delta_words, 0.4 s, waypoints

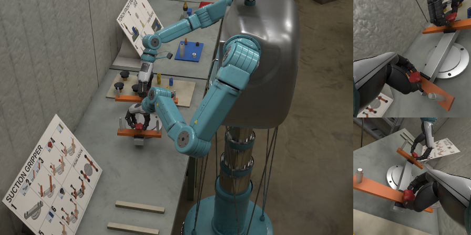R -120 1222 1688, 1 100 1, -37 1 -93, 30, tips 15 24 124, 25 69 125, 7 69 124. L -137 1224 1459, 0 100 0, 88 0 -48, 30, tips 15 -25 124, 24 -69 125, 5 -69 125. Base. Camera 2167, 1 63 78, 100 -1 0

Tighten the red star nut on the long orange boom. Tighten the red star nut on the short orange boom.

R down 1 near 1 tipnear 1 cw 43 tipleft 1 close 15t504527491i497486496m499488496 L right 0 cw 43 close 15t502473491i498513496m501512496
